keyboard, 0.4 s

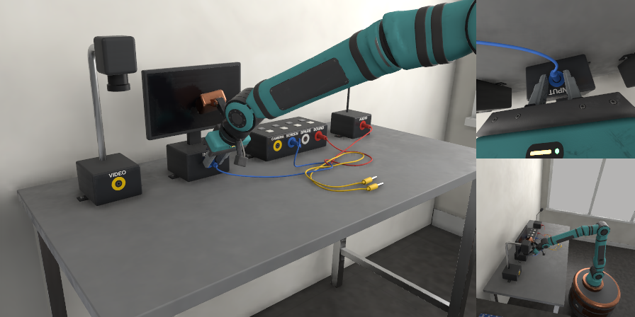R -69 381 1097, -40 75 53, -80 0 -60, 31. Camera 1235, 0 32 95, 100 1 0

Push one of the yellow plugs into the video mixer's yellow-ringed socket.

> d12 r17 s11 e2
